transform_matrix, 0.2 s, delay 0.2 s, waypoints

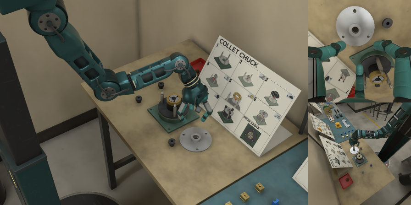R 490 -191 957, 0 1 -100, -45 89 1, 65, tips 0 -41 152, 35 20 152, -36 21 152. Base. Camera -266 -998 2101, 41 58 -70, 81 -59 -1
matrix: -0.893 -0.449 -0.002 0.490 -0.449 0.893 0.007 -0.191 -0.001 0.008 -1.000 0.957; gripper: 0.065; thumb: 0.000 -0.041 0.152; index: 0.035 0.020 0.152; middle: -0.036 0.021 0.152
base: 0.000 0.000 0.000

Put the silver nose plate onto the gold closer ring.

matrix: -0.894 -0.449 0.007 0.487 -0.449 0.894 0.001 -0.221 -0.006 -0.002 -1.000 0.920; index: 0.035 0.021 0.152; middle: -0.036 0.020 0.152
